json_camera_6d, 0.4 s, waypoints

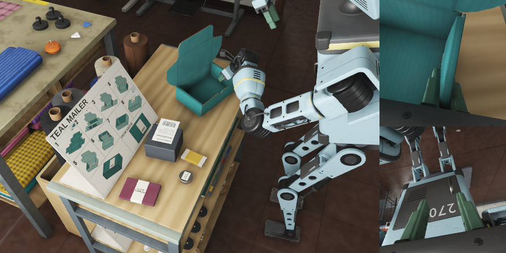R 313 -389 1274, 51 69 50, 36 -71 61, 43. L 149 -222 1575, -40 25 88, 70 -54 47, 9. Base. Camera 1895, 0 -66 -75
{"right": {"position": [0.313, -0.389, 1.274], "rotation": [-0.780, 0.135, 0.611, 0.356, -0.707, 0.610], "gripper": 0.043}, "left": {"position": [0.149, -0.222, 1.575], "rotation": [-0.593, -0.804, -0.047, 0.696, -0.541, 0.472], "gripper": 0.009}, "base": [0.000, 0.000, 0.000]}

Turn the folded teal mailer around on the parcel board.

{"right": {"position": [0.313, -0.389, 1.274], "rotation": [-0.780, 0.135, 0.612, 0.356, -0.707, 0.611], "gripper": 0.043}, "left": {"position": [0.081, -0.234, 1.585], "rotation": [-0.780, -0.568, -0.264, 0.301, -0.709, 0.638], "gripper": 0.000}, "base": [0.001, -0.001, -0.001]}
